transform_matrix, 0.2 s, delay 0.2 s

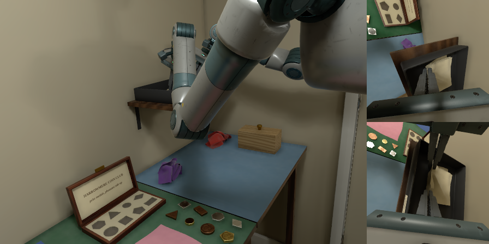R 754 42 387, 24 51 -83, 80 37 47, 4. L 713 139 384, 50 1 -86, 80 38 47, 4. Base. Camera -258 605 589, 85 -44 -30, -48 -87 -8
right matrix: -0.548 0.800 0.245 0.754 0.775 0.375 0.509 0.042 0.316 0.468 -0.825 0.387; gripper: 0.004
left matrix: -0.327 0.799 0.505 0.713 0.927 0.375 0.006 0.139 -0.185 0.470 -0.863 0.384; gripper: 0.004
base: 0.000 0.000 0.000

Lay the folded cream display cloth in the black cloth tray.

right matrix: -0.548 0.800 0.245 0.755 0.775 0.375 0.509 0.043 0.315 0.469 -0.825 0.389; gripper: 0.022
left matrix: -0.327 0.799 0.505 0.714 0.927 0.375 0.006 0.141 -0.185 0.470 -0.863 0.386; gripper: 0.022
